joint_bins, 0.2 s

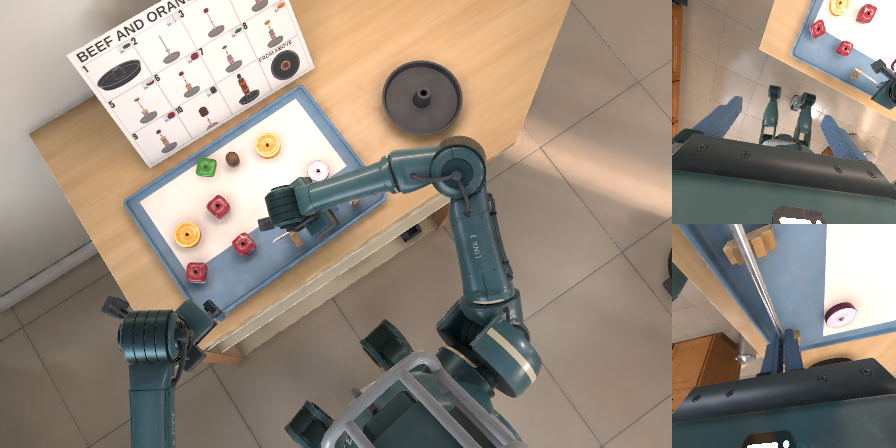R joints 125 28 -128 99 -70 92 -20, 441 -229 895, -11 -42 -90, 97 -24 -1, 5. L joints 156 20 -125 78 -32 101 -135, 399 121 1166, 0 0 -100, 0 -100 0, 110. Torso joints 261. Base. Camera 210 3 2153, 15 -17 -97, -73 -69 0

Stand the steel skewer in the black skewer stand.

140 158 130 130 139 126 143 0 128 128 128 128 128 128 128 255 128 128 128 128
